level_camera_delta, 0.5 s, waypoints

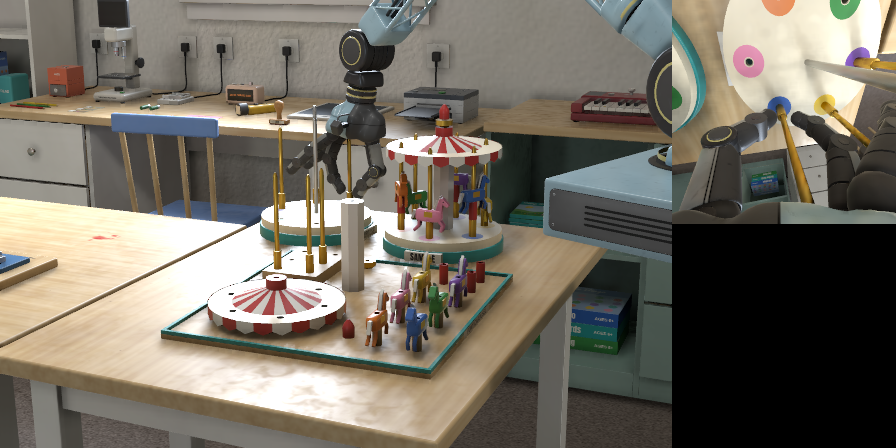R 21 489 2115, -13 99 8, -85 -15 51, 18, tips 0 -22 176, 30 122 159, 0 20 178, -30 122 159. Base. Camera 575, 0 26 97, 100 1 0

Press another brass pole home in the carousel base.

R500519499500500500501t500500500i500501499m500500500r500502498 B499500500
